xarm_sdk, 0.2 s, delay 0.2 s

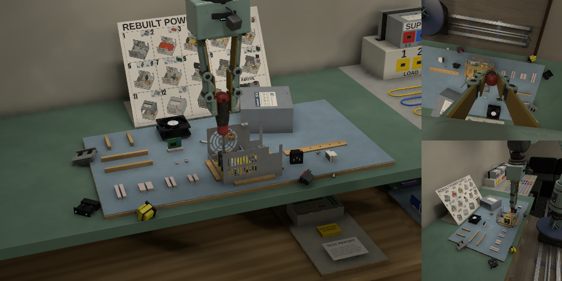R 767 652 217, -1 -1 -100, 41 91 -2, 30. Base. Camera -223 1558 816, 67 -59 -46, -67 -74 -3
arm.set_servo_cartesian([766.9, 651.8, 217.2, -179.1, 0.0, 155.5])
arm.set_gripper_position(147)
base.move(0.0, 0.0, 0.0)

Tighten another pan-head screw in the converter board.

arm.set_servo_cartesian([766.8, 650.7, 208.4, -179.1, 0.0, 158.0])
arm.set_gripper_position(102)
base.move(0.1, 0.1, 0.0)
